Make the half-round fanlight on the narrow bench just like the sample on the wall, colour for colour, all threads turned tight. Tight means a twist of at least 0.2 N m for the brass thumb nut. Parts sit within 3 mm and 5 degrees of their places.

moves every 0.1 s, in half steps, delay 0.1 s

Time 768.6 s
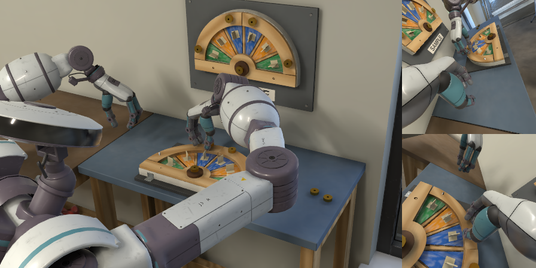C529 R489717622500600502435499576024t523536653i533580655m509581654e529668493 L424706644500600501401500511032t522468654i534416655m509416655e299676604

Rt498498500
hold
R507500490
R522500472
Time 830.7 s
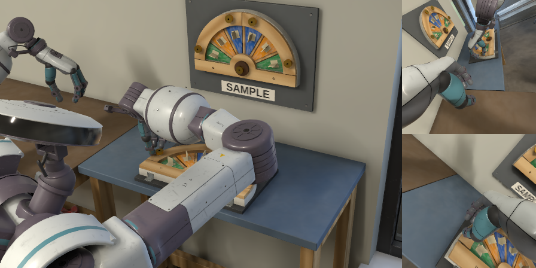C529 R451717619502600502534498594024t523537653i533581654m509581654e518657504 L382681648500600501400500502032t522468654i534416655m509416655e282683589

hold
R489500479t499499500
R485500457
R505500454
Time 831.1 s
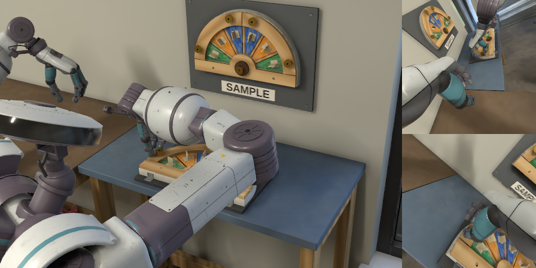C529 R450717616502600502534498594025t522535653i533581654m509581654e519657504 L382681648500600501400500502032t522468654i534416655m509416655e283683589

R535500466e531496464
R552502474m499489497
R553502482m499486496
R545502509i498491499m500490497
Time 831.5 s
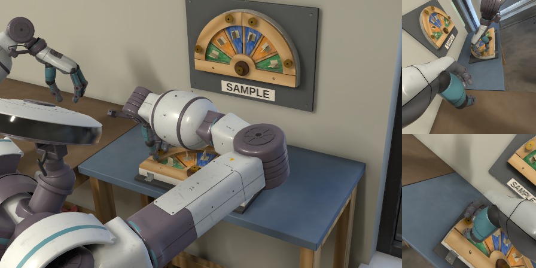C529 R456716611502600503534497594031t521535653i536591656m509582655e524656498 L382681648500600501400500502032t522468654i534416655m509416655e282683589

R525502536i498487498m500499500
R493500544i499493499m500503501e476502530
R465500534i500499500e472492532
R450500520i500502500
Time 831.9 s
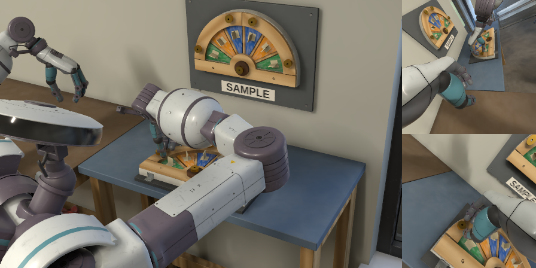C529 R460717616501600501534498594025t519534653i533578654m509579654e524658498 L382681647500600501400500502032t522468654i534416655m509416655e283683589

R447498510t505504500
R455500489t509509499
R472500466t506509499
R507502458t501502500
